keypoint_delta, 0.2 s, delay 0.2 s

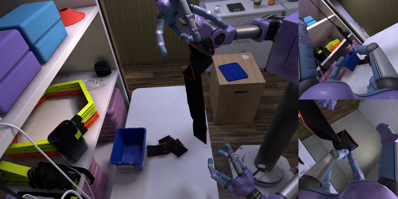R 96 314 574, 42 46 -78, 22 -89 -41, 0, tips 0 -11 181, 116 0 177, -1 8 183, -116 0 177. L 177 845 453, -56 -16 81, 82 0 57, 40, tips 0 30 179, 145 0 159, 0 -30 179, -145 0 159. Camera 1140, -10 69 71, 99 15 0

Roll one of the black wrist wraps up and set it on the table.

R490500495515500511516500511t500526483i500500500m501462474r500500500 L488490503502501500508501507t500500500i502500498m500499500r498500498
